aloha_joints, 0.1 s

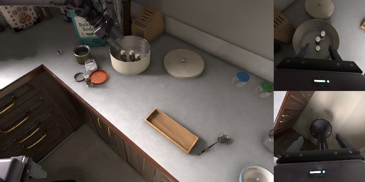R joints 157 13 -112 122 -46 52 -153, 307 15 272, 0 0 -100, 0 -100 0, 110. L joints 35 106 -57 80 -31 31 78, 453 662 126, 62 -11 -77, -17 -99 1, 64. Torso joints 775. Camera 498 -16 645, 3 60 -80, 100 -6 -1
[0.617, 1.850, -1.001, 1.390, -0.549, 0.546, 1.361, 0.58, 2.734, 0.226, -1.954, 2.121, -0.801, 0.902, -2.672, 1.00, 0.775]

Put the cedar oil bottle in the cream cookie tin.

[0.683, 1.975, -1.023, 1.534, -0.565, 0.546, 1.421, 0.94, 2.734, 0.227, -1.954, 2.121, -0.801, 0.902, -2.672, 1.00, 0.775]
